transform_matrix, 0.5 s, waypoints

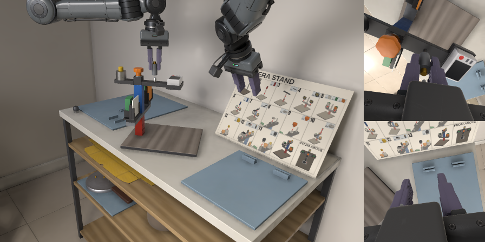R 350 -311 278, 53 0 -85, 0 -100 0, 43. L 273 35 288, 0 -1 -100, 78 -62 0, 19. Base. Camera -359 -756 511, 65 65 -39, 72 -69 4
right matrix: 0.848 0.002 0.530 0.350 0.002 -1.000 0.002 -0.311 0.530 0.000 -0.848 0.278; gripper: 0.043
left matrix: 0.620 0.784 0.001 0.273 0.784 -0.620 -0.005 0.035 -0.003 0.004 -1.000 0.288; gripper: 0.019
base: 0.000 0.000 0.000

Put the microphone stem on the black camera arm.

right matrix: 0.848 0.002 0.530 0.350 0.002 -1.000 0.002 -0.311 0.530 -0.001 -0.848 0.277
left matrix: 0.614 0.790 0.008 0.275 0.790 -0.614 0.000 0.033 0.005 0.007 -1.000 0.283; gripper: 0.000
